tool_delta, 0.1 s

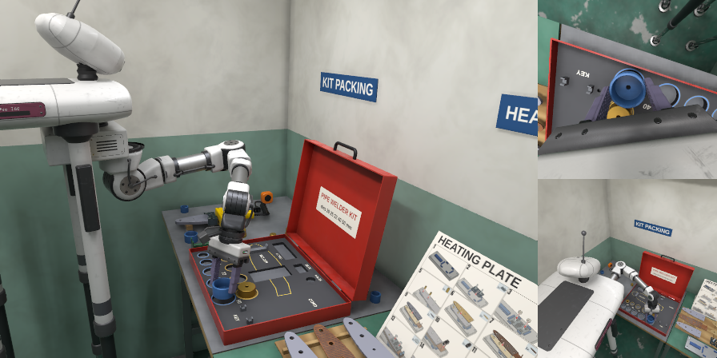R -116 606 975, -15 97 -20, -78 1 63, 58. Base. Camera 676, 0 30 95, 100 -1 0

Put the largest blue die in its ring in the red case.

R498501504500500500490 B500500500
